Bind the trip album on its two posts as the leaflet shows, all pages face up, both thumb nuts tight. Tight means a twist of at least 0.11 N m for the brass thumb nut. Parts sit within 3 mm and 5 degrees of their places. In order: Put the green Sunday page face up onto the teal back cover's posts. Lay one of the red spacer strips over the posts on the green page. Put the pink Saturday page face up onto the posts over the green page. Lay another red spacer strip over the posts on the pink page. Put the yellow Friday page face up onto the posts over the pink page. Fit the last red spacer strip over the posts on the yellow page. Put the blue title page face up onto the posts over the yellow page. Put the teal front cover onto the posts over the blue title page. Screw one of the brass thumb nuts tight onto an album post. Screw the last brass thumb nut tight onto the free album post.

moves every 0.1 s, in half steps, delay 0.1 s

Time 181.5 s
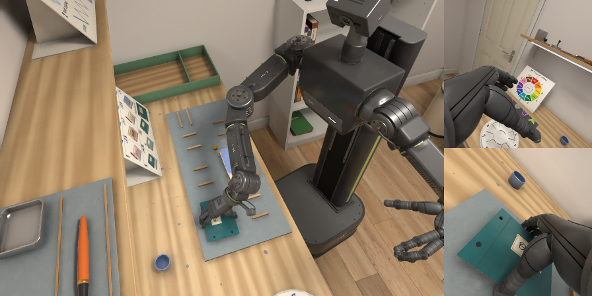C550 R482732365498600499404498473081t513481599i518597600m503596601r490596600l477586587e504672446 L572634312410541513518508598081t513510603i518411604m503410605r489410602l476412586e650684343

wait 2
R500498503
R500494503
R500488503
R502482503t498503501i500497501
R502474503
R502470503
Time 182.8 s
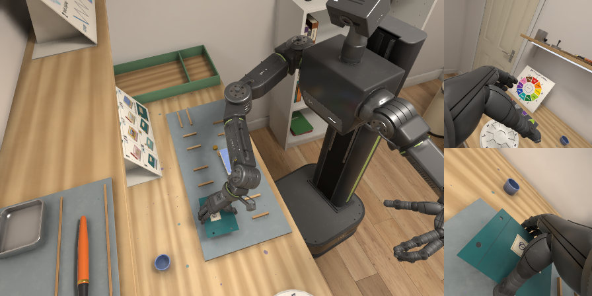C550 R482725365498600499404498473081t513481599i518597600m503596601r490595600l477586587e502668447 L572634312410541513518508598081t513510603i518411604m503410605r489410602l476412586e650684343

hold
R506496528500498500500
R513492552t497502500r501496501e465480540
R519488580e450458561
R524488594500498500500e453438561
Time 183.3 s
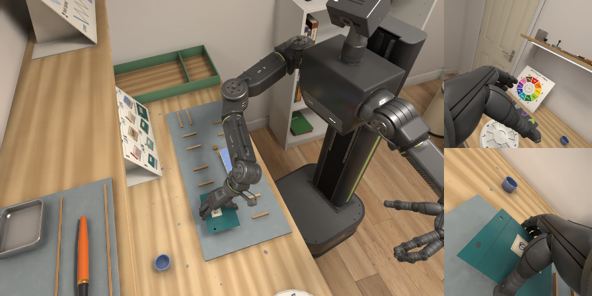C550 R483724369498600499404498473081t512481599i518596600m503596602r490595600l477586587e499667451 L571634312410541513518508598081t513510603i518411604m503410605r489410602l476412586e650684343

R525490603e457430566 Le501500502
R528490606502498499500t499503501r500497501e468424561
R526494607e475424560
R526496607503498500500e484420553
R526498607e491424549
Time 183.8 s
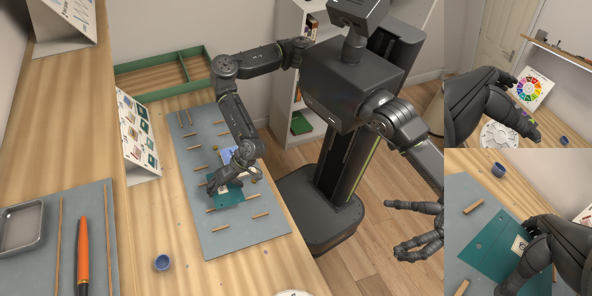C550 R488722388497600498404497471081t512481599i518596600m503596602r490595599l477586587e490653465 L572634312410541513518508598081t513510603i518411604m503410605r489410602l476412586e650685343

R526500607504498499500e497424544
R526504607503498498500t500503501e500434544
R526506607e497454550
R526508607502498499500e492474557
R527508604
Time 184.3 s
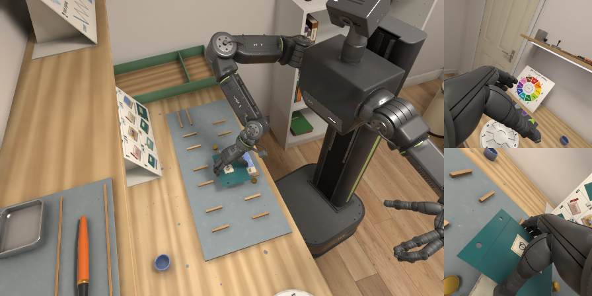C550 R494723413497600499405497469081t512481599i518596600m503596602r490595599l477586586e489638476 L572634312410541513518508598081t513510603i518411604m503410605r489410602l476412586e650685343

R524508591
R520508572
R513506545
hold
R501500509
